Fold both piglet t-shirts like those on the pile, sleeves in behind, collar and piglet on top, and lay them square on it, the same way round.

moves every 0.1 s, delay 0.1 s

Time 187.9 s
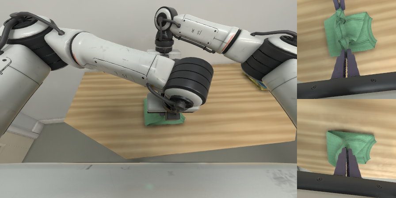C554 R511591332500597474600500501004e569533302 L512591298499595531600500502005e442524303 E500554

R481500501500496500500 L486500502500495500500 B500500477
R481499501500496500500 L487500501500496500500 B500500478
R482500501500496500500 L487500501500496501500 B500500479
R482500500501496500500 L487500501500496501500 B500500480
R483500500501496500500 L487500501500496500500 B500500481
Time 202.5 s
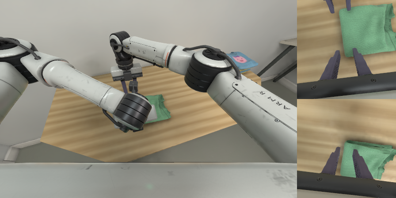C554 R475607330505598480597500525037e532538299 L483607297491593535597500524037e420533302 E500554

R501508501 L500508500
R501516501 L501516500
R500517501 L501517500
R500514501 L500514500
R501511500 L500511500
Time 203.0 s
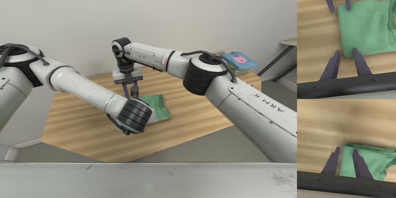C554 R475613330505598479597500525037e532541299 L483613297491593535597500525037e420537302 E500554

R500509500 L500509500
R500508500 L500507500
R500507500 L499506500
R500505500 L500504500
R500503500 L500503500
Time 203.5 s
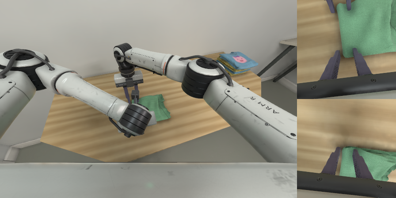C554 R475617330505598480597500525037e531543298 L483617298491593535597500524037e421540301 E500554

hold
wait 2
R500502500500500500496 L501502500500500500495
R501502500500500500491 L501502500500500500491
R502502500 L502502500
R503502501500500500487 L502502501500500500487
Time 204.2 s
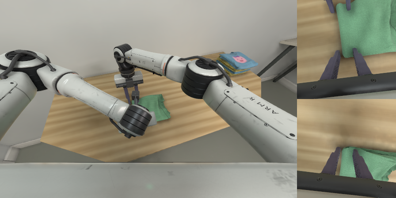C554 R475618330505598480597500525037e531544298 L484618298491593535597500524037e421540302 E500554

R503502501 L502501501
R502501501500500500495 L502501500499500500495
R502502501
R502502500500500501496 L502501500500500501495
R503502501 L502501501
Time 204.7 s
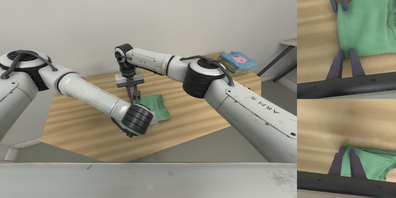C554 R477618331506598480597499525019e532544299 L485618298492593535597499525020e422540302 E500554

R503502501500500500495 L502502501500500500496
L502502500
R503502501 L502501500
hold
hold
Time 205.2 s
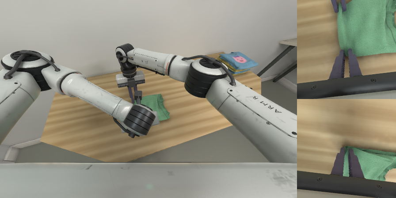C554 R478618331505598480597500525012e534544299 L486618298491593535597500525011e423541302 E500554

R501502500500500500494 L500502500499500500494
R501502501500500500494 L501502500499500500494
R501502501
hold
hold
